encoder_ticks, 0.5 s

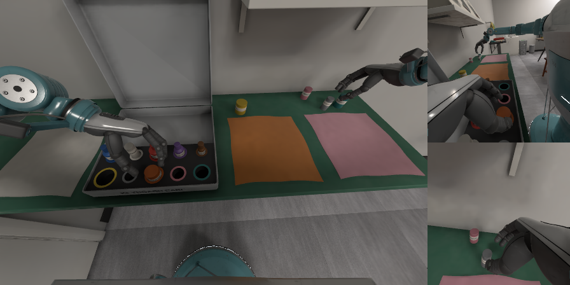R joints 110 73 -88 81 -84 47 -147, 662 -447 79, 15 45 -88, 95 -31 0, 42, tips 15 18 124, 22 75 126, 4 76 125. L joints 95 70 -74 126 126 -61 -7, 384 152 80, -50 -27 -82, -43 90 -3, 43, tips 15 -18 124, 21 -76 126, 4 -76 126. Torso joints 116. Base. Camera 234 0 374, 59 0 -81, 0 -100 0
3296,2884,1043,2969,1089,2585,376,42,15,18,124,22,75,126,4,76,125,3129,2842,1205,3477,3484,1354,1973,43,15,-18,124,21,-76,126,4,-76,126,116,0,0,2048

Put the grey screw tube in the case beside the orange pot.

3288,2882,1041,2974,1083,2574,385,42,15,18,124,22,74,126,4,75,125,3187,2913,1266,3449,3510,1281,2027,43,15,-18,124,21,-76,126,4,-76,125,116,0,0,2048
